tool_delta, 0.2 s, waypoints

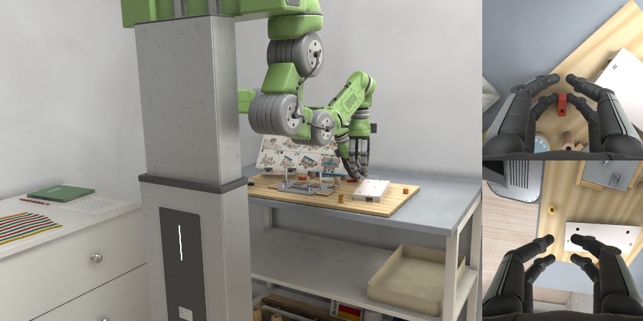R 370 342 1476, 0 100 0, 36 0 93, 25, tips 18 -20 147, 18 20 146, -18 20 146, -18 -20 146. L 431 443 1724, 40 91 8, 19 0 -98, 9, tips 18 12 147, 18 -12 146, -18 -14 148, -18 14 148. Base. Camera 485, -1 21 98, 100 5 0

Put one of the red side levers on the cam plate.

R500499500500500500501t500500500i500500500m500500500r500500500 L505508482495500510501t500500500i500500500m500502499r500497499 B500500500
